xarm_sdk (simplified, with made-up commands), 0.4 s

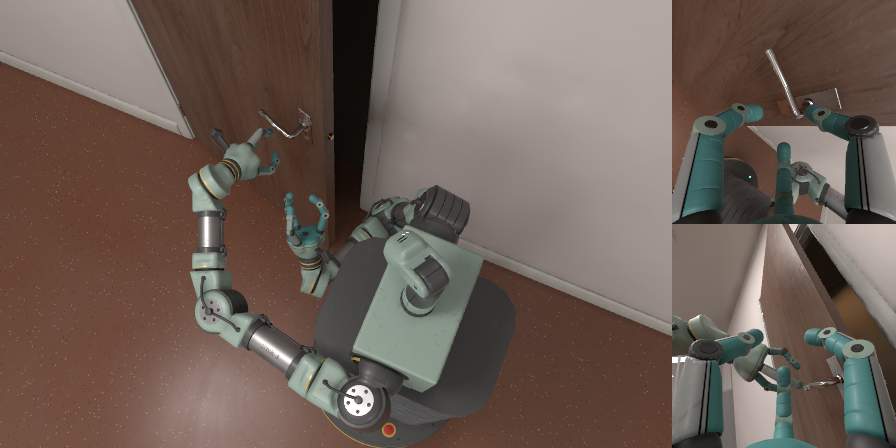R 368 -158 1073, 40 -50 77, -8 -86 -51, 54, tips 0 -35 147, 30 18 146, -31 17 146. L 514 -273 1054, -12 -82 -56, -6 -56 83, 55, tips 0 35 147, 31 -18 147, -31 -18 147. Camera 66 294 2475, 13 -30 -95, -92 -40 0
right.set_servo_cartesian([367.7, -157.9, 1073.1, -33.6, -22.1, -171.1])
right.set_gripper_position(326)
right.move_thumb(0.0, -35.1, 146.7)
right.move_index(30.5, 17.6, 146.4)
right.move_middle(-30.7, 17.5, 146.3)
left.set_servo_cartesian([513.8, -273.4, 1053.6, 124.2, 0.8, -7.7])
left.set_gripper_position(328)
left.move_thumb(0.0, 35.3, 146.9)
left.move_index(30.6, -17.8, 146.7)
left.move_middle(-30.6, -17.8, 146.7)

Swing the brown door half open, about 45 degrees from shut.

right.set_servo_cartesian([367.7, -157.7, 1073.1, -33.5, -22.1, -171.1])
right.move_thumb(0.0, -35.3, 145.9)
right.move_index(30.3, 17.6, 146.3)
right.move_middle(-30.9, 17.5, 146.2)
left.set_servo_cartesian([515.4, -289.7, 1044.3, 120.2, 0.1, -6.8])
left.set_gripper_position(327)
left.move_index(30.3, -18.2, 146.8)
left.move_middle(-30.3, -18.2, 146.8)
